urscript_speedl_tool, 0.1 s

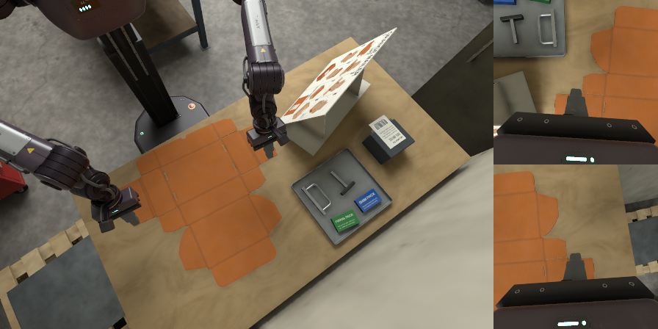R -329 774 86, 16 94 -30, -89 0 -46, 0. L 79 776 300, 16 94 -30, -89 0 -46, 0. Base. Camera 1786, 1 95 32, 100 -1 0

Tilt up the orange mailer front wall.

speedl(in_tool([-0.033, 0.001, 0.094, 0.00, 0.00, 0.00]), a=5) # right
rq_move(255) # right
speedl(in_tool([-0.033, 0.002, 0.095, 0.00, 0.00, 0.00]), a=5) # left
rq_move(255) # left
set_base([0.000, 0.000, 0.00])
